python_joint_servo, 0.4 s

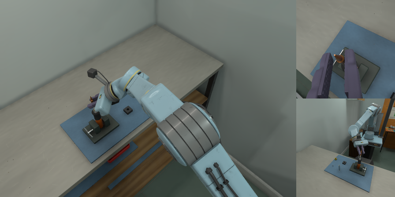R joints -6 46 -25 80 73 60 59, 777 18 192, 63 52 -57, 64 -77 0, 18. Torso joints 524. Base. Camera 268 225 825, 46 -43 -78, -70 -71 -2
arm.servo_j([-0.110, 0.810, -0.433, 1.388, 1.271, 1.047, 1.035])
arm.gripper.move(0.018)
torso.move(0.524)
base.move(0.000, 0.000, 0.000)

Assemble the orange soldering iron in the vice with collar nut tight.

arm.servo_j([-0.084, 0.788, -0.428, 1.427, 1.263, 1.066, 0.995])
arm.gripper.move(0.046)
